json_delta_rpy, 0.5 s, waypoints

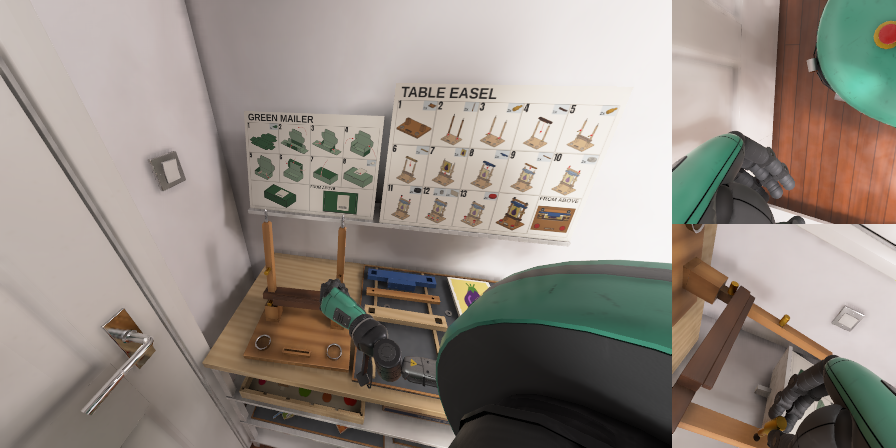R 412 -306 994, 75 -64 -18, 67 72 19, 4, tips 14 37 124, 24 58 125, 6 55 125, -10 43 56, -22 42 51. L 4 360 482, -68 16 -72, -73 -9 67, 25, tips 15 -27 124, 21 -67 126, 4 -66 125, -12 -68 122, -27 -70 109. Base. Head -36 31. Camera 83 -53 1451, 68 -50 -53, -59 -81 1

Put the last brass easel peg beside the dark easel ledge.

{"right": {"position": {"x": 21.8, "y": -22.5, "z": -5.0}, "rotation": {"roll": -0.3, "pitch": -0.6, "yaw": 2.1}, "grip": 0.00, "thumb": {"thumb_x": 1.3, "thumb_y": 10.4, "thumb_z": -3.2}, "index": {"index_x": -1.5, "index_y": -8.9, "index_z": -3.1}, "middle": {"middle_x": 0.0, "middle_y": -2.3, "middle_z": -1.1}, "ring": {"ring_x": -0.9, "ring_y": -0.3, "ring_z": 0.1}, "little": {"little_x": 0.3, "little_y": 0.1, "little_z": 0.1}}, "left": {"position": {"x": -0.1, "y": 0.1, "z": 0.1}, "thumb": {"thumb_x": 0.1, "thumb_y": 0.2, "thumb_z": 0.0}, "index": {"index_x": 0.0, "index_y": 0.1, "index_z": -0.8}, "middle": {"middle_x": 0.0, "middle_y": 0.7, "middle_z": 0.1}, "little": {"little_x": 0.0, "little_y": -0.6, "little_z": 0.2}}, "base": {"forward": 0.2, "left": -0.2, "turn_left": 0.0}, "head": {"pan": 0.1, "tilt": 0.0}}
